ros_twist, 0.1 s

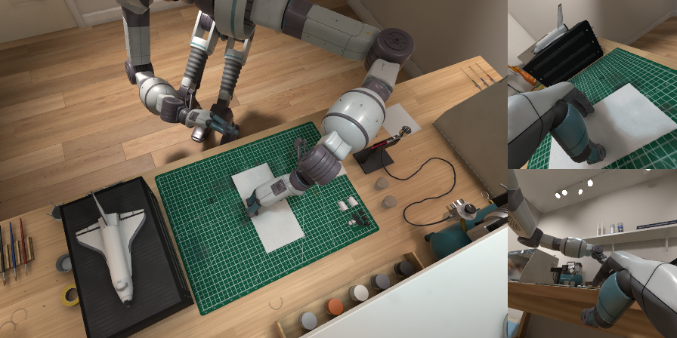R 416 283 -11, -9 91 -41, 41 41 82, 35, tips 21 19 153, 22 95 155, 8 55 93. L 642 499 23, 0 0 -100, -71 70 0, 75, tips 22 -10 153, 30 -106 154, 6 -106 154. Camera 965 512 904, -43 -10 -90, -35 93 7

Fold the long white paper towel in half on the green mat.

right_twist: {linear: {x: 0.000, y: 0.000, z: 0.000}, angular: {x: 0.00, y: 0.00, z: 0.00}}
right_gripper: {position: 0.031}
right_thumb: {thumb_x: 0.000, thumb_y: 0.000, thumb_z: 0.000}
right_index: {index_x: 0.000, index_y: 0.000, index_z: 0.000}
right_middle: {middle_x: 0.000, middle_y: -0.010, middle_z: -0.020}
left_twist: {linear: {x: 0.000, y: 0.000, z: 0.000}, angular: {x: 0.00, y: 0.00, z: 0.00}}
left_gripper: {position: 0.075}
left_thumb: {thumb_x: 0.000, thumb_y: 0.000, thumb_z: 0.000}
left_index: {index_x: 0.000, index_y: 0.000, index_z: 0.000}
left_middle: {middle_x: 0.000, middle_y: 0.000, middle_z: 0.000}
